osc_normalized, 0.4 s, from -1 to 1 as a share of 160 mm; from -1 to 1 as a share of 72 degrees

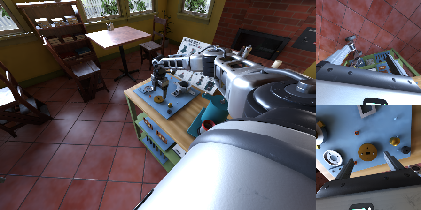R 512 -437 852, 0 0 -100, -100 9 0, 88. L 359 240 1004, 0 0 -100, 86 -50 0, 110. Base. Head -42 47. Camera 99 -53 1342, 51 -46 -73, -67 -74 0

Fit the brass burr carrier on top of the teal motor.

[0.016, 0.014, -0.245, 0.000, 0.000, 0.000, -0.60, 0.000, 0.000, 0.000, 0.000, 0.000, 0.000, -1.00, 0.002, 0.000, 0.000, 0.000, 0.000]
